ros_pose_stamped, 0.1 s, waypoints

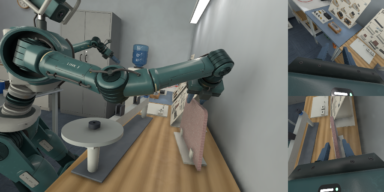R 621 -350 200, 25 66 -71, 93 -36 0, 40. L 443 424 291, 81 13 -57, 16 -99 1, 44. Base. Camera 210 -868 337, 34 91 -22, 94 -33 11
right_pose: {position: {x: 0.6206, y: -0.3495, z: 0.1998}, orientation: {x: -0.762, y: -0.524, z: -0.313, w: 0.215}}
right_gripper: {position: 0.0400}
left_pose: {position: {x: 0.4431, y: 0.4241, z: 0.2914}, orientation: {x: -0.883, y: -0.072, z: -0.462, w: 0.034}}
left_gripper: {position: 0.0443}
base: {forward: 0.0000, left: 0.0000, turn_left: 0.000}

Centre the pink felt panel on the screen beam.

right_pose: {position: {x: 0.6202, y: -0.3499, z: 0.1831}, orientation: {x: -0.761, y: -0.525, z: -0.313, w: 0.215}}
left_pose: {position: {x: 0.4430, y: 0.4241, z: 0.2915}, orientation: {x: -0.883, y: -0.072, z: -0.462, w: 0.035}}
base: {forward: -0.0002, left: 0.0003, turn_left: 0.000}
